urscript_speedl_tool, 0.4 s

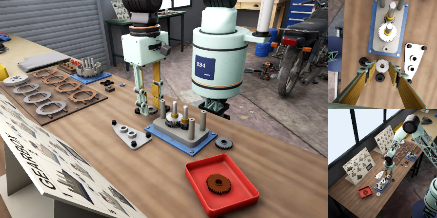R -59 372 666, 0 100 -1, -69 0 -72, 46. Base. Camera 1245, -2 50 86, 100 3 0

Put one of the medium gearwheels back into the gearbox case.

speedl(in_tool([0.093, -0.001, -0.195, 0.00, 0.00, 0.00]), a=5)
rq_move(203)
set_base([0.000, 0.000, 0.000])
